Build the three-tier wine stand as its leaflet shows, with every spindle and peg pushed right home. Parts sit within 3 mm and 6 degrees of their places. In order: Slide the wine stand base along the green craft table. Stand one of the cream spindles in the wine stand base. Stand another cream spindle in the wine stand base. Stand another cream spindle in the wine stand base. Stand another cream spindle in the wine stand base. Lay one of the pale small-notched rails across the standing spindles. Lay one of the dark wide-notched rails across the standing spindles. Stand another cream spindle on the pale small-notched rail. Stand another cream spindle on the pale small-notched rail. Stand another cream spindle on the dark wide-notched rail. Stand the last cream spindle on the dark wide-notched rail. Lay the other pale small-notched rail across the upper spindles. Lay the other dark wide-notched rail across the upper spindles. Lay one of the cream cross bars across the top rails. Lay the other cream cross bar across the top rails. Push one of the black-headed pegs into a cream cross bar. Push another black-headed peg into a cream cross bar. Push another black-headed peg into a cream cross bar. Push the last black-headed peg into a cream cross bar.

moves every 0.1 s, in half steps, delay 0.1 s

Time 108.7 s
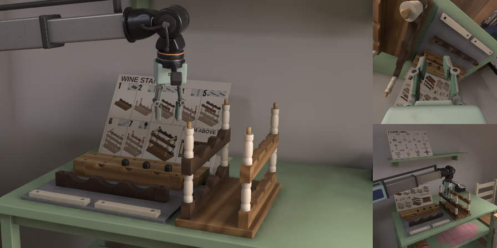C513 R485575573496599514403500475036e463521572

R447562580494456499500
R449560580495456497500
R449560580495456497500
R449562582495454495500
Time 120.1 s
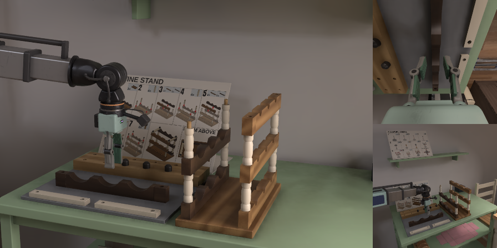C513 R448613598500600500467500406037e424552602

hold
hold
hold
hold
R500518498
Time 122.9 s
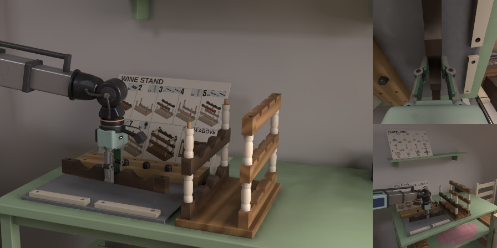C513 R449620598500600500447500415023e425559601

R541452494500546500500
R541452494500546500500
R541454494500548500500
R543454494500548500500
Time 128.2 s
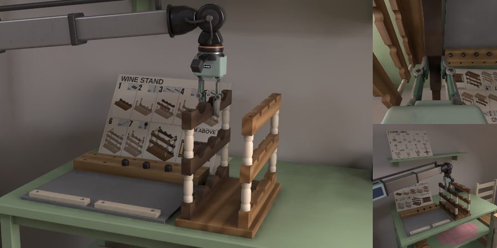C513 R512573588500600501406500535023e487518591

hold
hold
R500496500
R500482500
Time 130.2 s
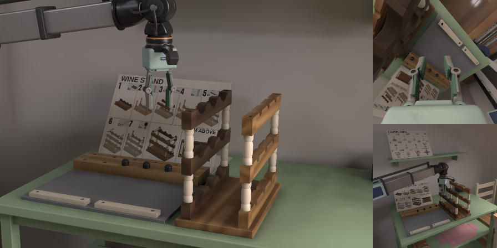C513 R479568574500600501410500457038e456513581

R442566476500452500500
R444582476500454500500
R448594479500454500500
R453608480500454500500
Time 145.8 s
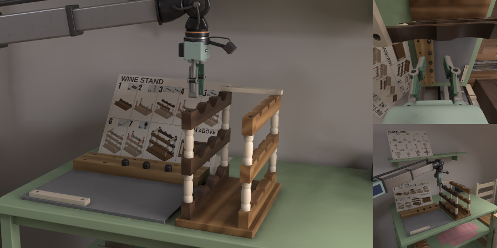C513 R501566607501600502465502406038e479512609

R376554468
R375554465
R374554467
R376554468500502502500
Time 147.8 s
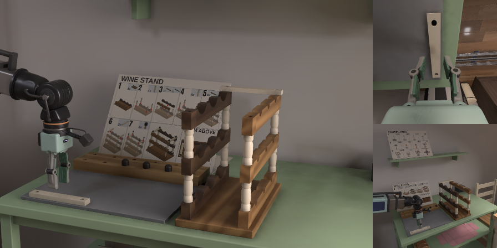C513 R414622585500600500464500407038e391559592

R500502500
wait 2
R500516498
R501532496
R501542496
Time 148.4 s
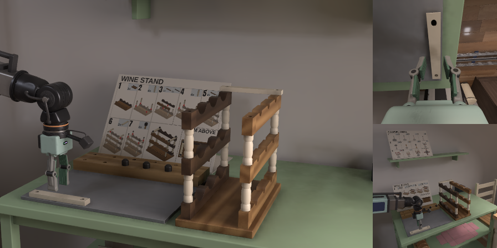C513 R414623585500600500464500407038e391561592

R499540498
R500526500
R500514500
R500504500
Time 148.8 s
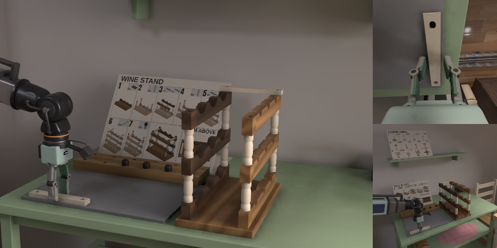C513 R414630584500600500464500407038e391566591

hold
hold
R500500500500500500462
hold
hold
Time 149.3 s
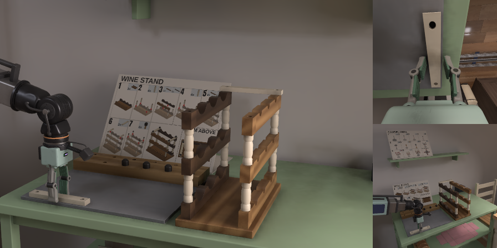C513 R414630584500600500464500407038e391567591

hold
hold
hold
R500490500
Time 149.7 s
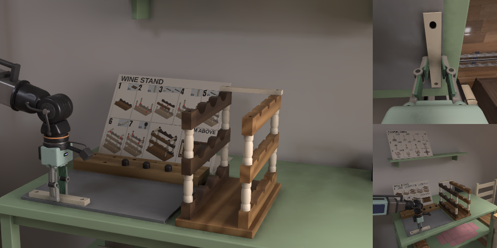C513 R414630584500600500464500407025e391567592

R500472500
R502444500
R502416500
R507392498
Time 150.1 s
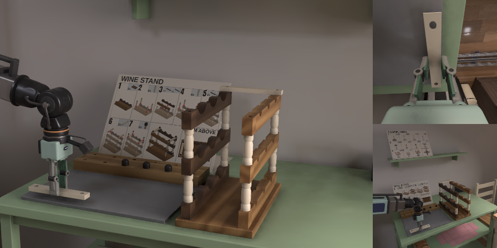C513 R414622584500600500464500407025e391560592

R511378497
R518372494
R525370492
R534370488
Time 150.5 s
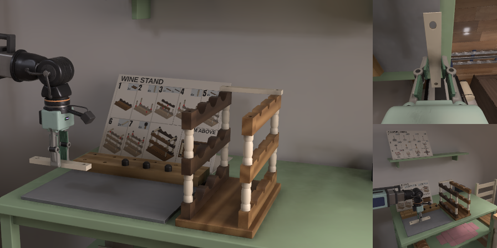C513 R416604584500600500464500407025e392547591

R546374482
R557380479
R568386475
R579396470
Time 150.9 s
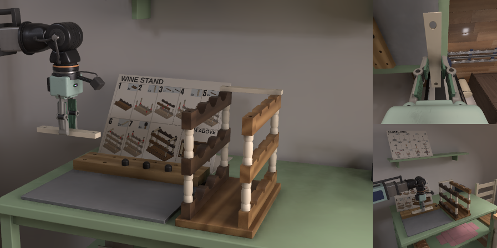C513 R425580580500600500464500407025e402526588

R591406467500498500500
R602418461
R611430459
R618444457
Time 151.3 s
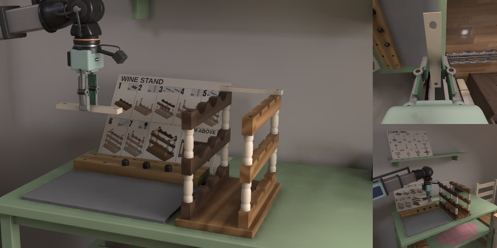C513 R439567575500600500464500407025e413516583

R622458456
R624470454
R624478454
R627484453
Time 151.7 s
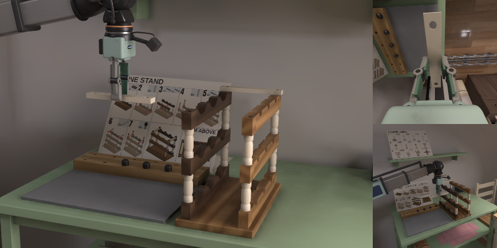C513 R460559567500600500464500407025e434508576

R627486453
R627486453
R627486453
R627488453
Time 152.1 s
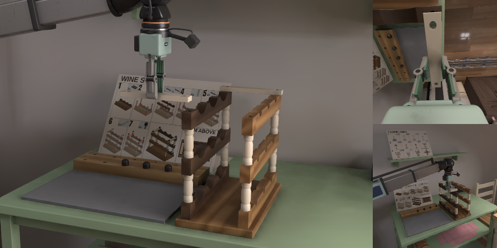C513 R481557559500600500464500407025e456505568

R627488453
R624490454
R620494457
R600506463
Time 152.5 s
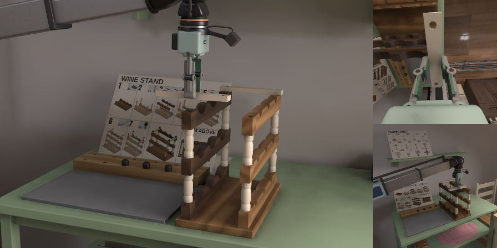C513 R503555551500600500464500407025e477503559

R570520474
R539524485
R516516494
hold
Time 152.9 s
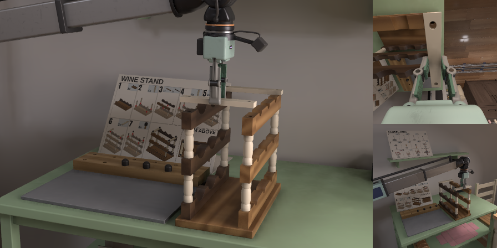C513 R515558546500600500464500407025e491504554

hold
R500500500500498500500
hold
hold
R501516502
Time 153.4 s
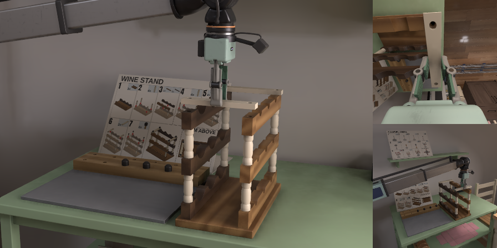C513 R515558546500600500465500406025e492505554

R501528502
R501532502
R502524500
R500512500
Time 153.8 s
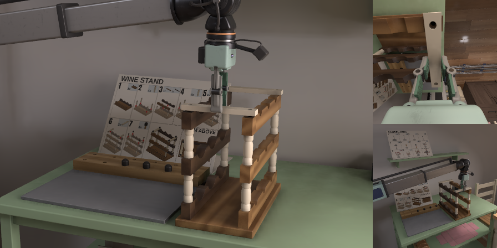C513 R515562546500600500465500406025e492508554

R500506500
hold
hold
R500500500
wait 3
R500502500500500500515
hold
hold
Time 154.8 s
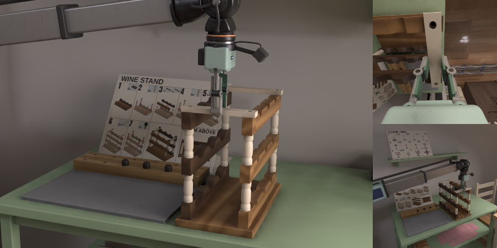C513 R515563546500600500465500406025e492509554

hold
R500492500
R500478500
R499462514
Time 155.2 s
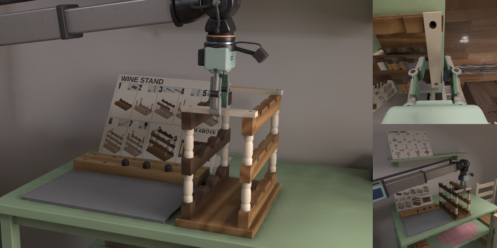C513 R515563546500600500465500406040e492509554

R491456545499496496500
R485460579498494493500
R478476608498492493500
R475490619498492493500
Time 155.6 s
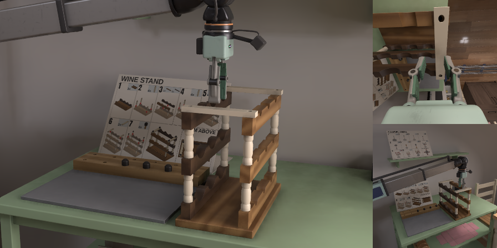C513 R514556555502600499467500406040e488503565

R475500626498492491500
R475504628498492491500
R474506630498492491500
R475512628498492491500
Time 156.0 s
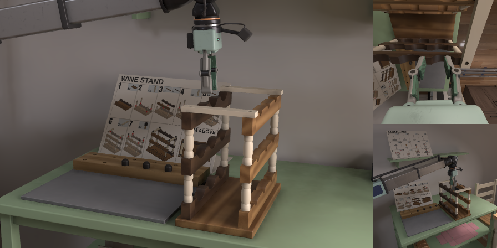C513 R510556576507600498472500404040e481503585

R475522626498492491500
R475538619498492491500
R479558610498494491500
R482576599499494494500
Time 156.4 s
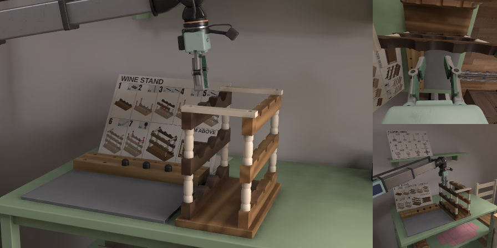C513 R505560598512599496476499403040e473509604

R483594584499494494500
R487608571499494494500
R488616557499494494500
R491622543499494494500
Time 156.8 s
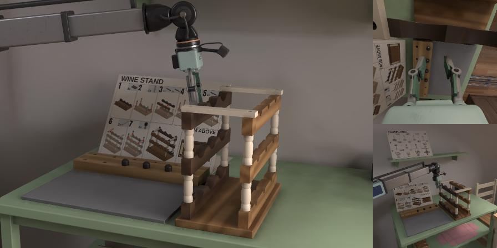C513 R503574611516599496479499402040e469520614

R494626532
R497626522501496496500
R497622514501496496500
R498610510
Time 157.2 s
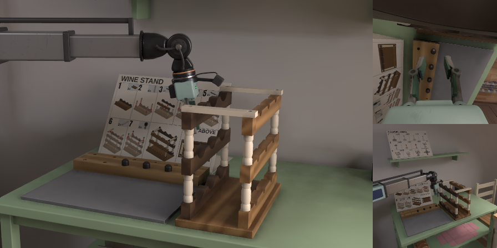C513 R502595617519598496482500402040e467539619

R499588506
R500562502499498498500
R500534500
hold
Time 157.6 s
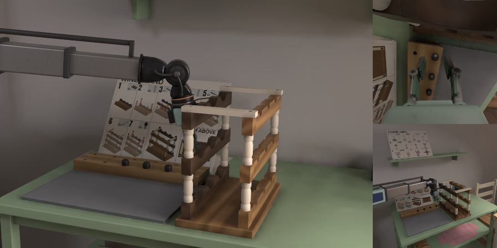C513 R502612618520598496484500401040e465555620

hold
R500502500
hold
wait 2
R498518501502500500500
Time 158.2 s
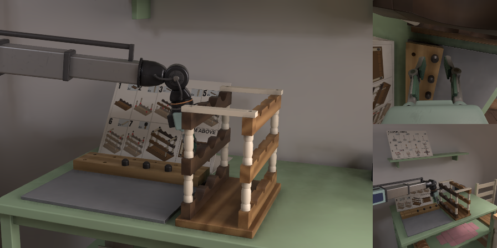C513 R502613618521598496484500401040e465555620

R498538501
R498550501
R500548502
R498532501
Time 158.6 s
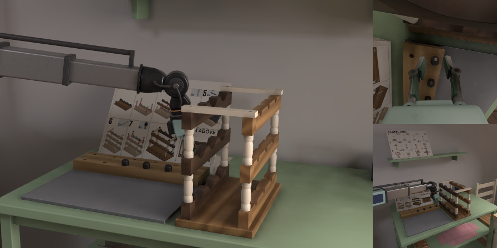C513 R502619618521598497484500401040e465559620

hold
R500504500
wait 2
R500500500500500500460
hold
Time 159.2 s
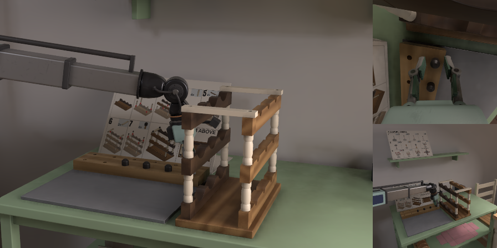C513 R501622618521598497484500401040e465563620

hold
hold
hold
hold
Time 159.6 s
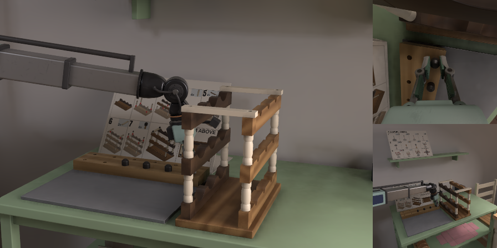C513 R501622618521598497484500401020e465563620

R500490500
R500472500
R500444500
R502416500
R502392499
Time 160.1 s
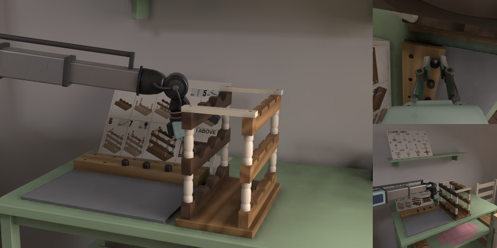C513 R501618618521598497484500401020e465559620

R504376499500498500500
R506368499
R508366500500498500500
R513366499500498500500
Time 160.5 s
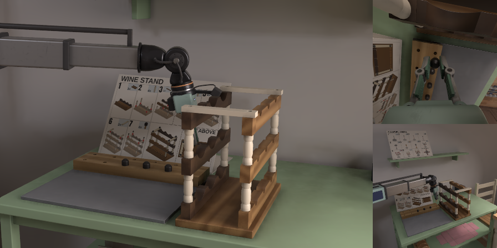C513 R502595618521598497485500401020e466537620

R517366498500496500500
R523366497
R530368495
R540370495500498500500
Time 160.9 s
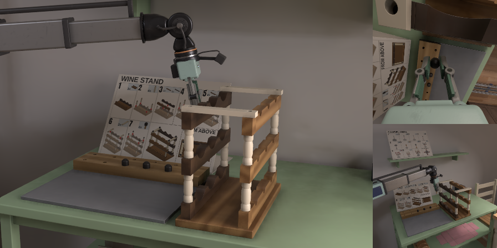C513 R505575618521598498486500401020e468522620

R551376494500496500500
R568386492
R585402490500496500500
R604428486500494500500
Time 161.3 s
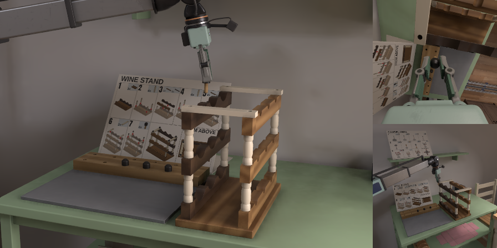C513 R514551617521598498488500401020e480499618

R619456486500494500500
R629482484500494500500
R636496484498494500500
R633506485498494500500
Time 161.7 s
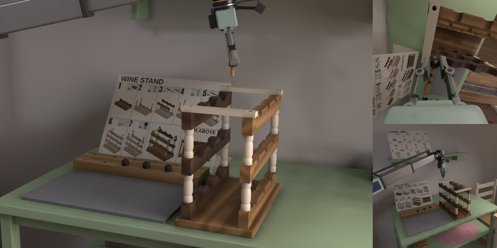C513 R532544615520598499491500400020e496493616

R627512486500494500500
R606520489
R574530491500496498500
R540530495
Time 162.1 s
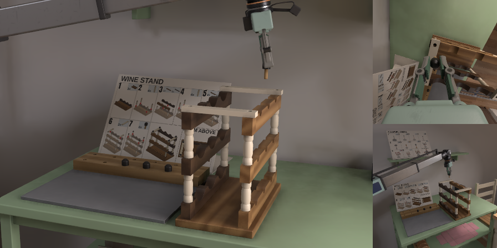C513 R555546612520598499495500400020e521496613

hold
hold
hold
R500500500
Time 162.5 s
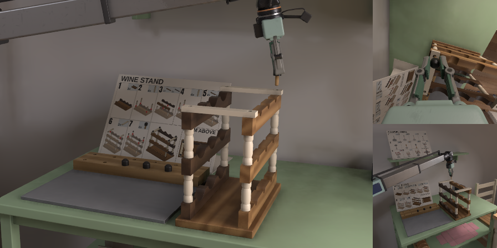C513 R559549611521598499496500400020e522498613

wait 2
R500508500
R500516502
R500522502
R500522502
R500524500
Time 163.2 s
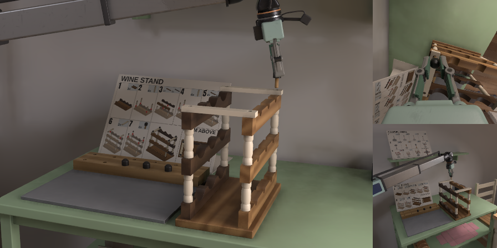C513 R559551611521598499496500400020e522500613

R500528500
R500532500
R500530500
R500526500
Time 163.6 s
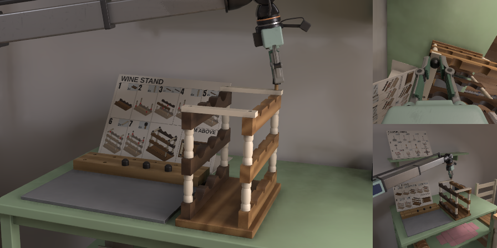C513 R559556611521598499496500400020e522504613

R500520500
R500512500
hold
hold
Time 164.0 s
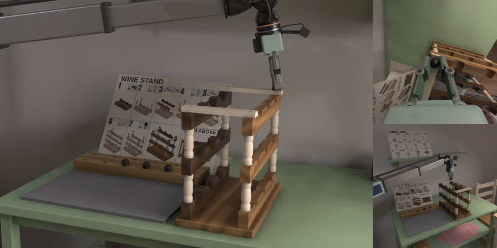C513 R558559611521598499496500400020e522507613

R500506500500500500520
hold
hold
hold
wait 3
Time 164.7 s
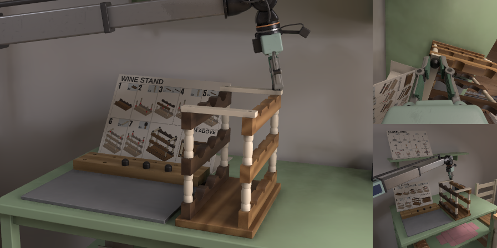C513 R558560611521598499496500400025e522507613

hold
R500494500
R502480500
R496462501
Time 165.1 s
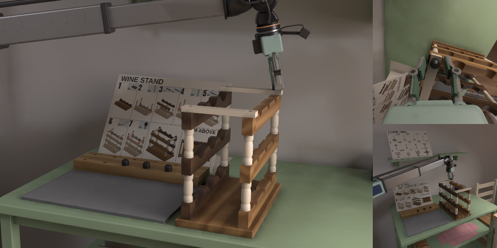C513 R559560611521598499496500400040e522508613

R468450505500502502500
R434450510501502504500
R401468517501504506500
R379490522500504508500
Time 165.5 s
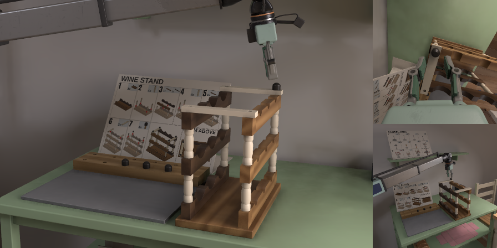C513 R552552612520598499495500400040e518501614

R371506524500506510500
R367512523500506510500
R367514521502506511500
R365518520502506511500
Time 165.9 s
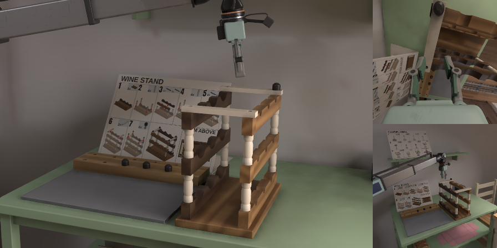C513 R530552617515599499492500400040e500500618

R369528521502504511500
R373542522502504511500
R384560521500504508500
R392578519500504508500
